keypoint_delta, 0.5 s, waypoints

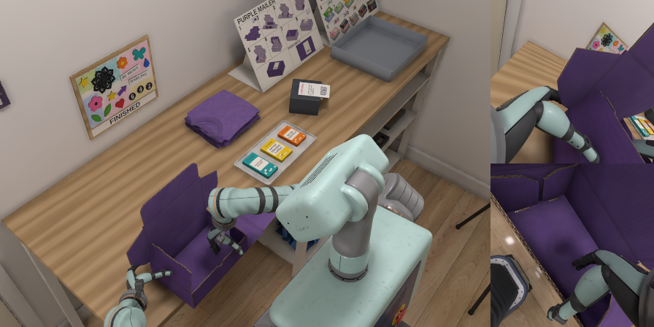R -45 1135 724, 46 85 -24, -75 52 41, 81, tips 13 -6 103, 17 88 105, 3 88 105. L -228 1076 646, 64 28 72, 77 -26 -58, 81, tips 13 14 100, 18 -89 104, 3 -90 105. Base. Camera 1974, 0 73 68, 100 0 0

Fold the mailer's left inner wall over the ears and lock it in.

R499510501504495499505499496t500500500i500501500m502526491 L529517513485520518473491510t499500499i500498499m500500500 B500500500
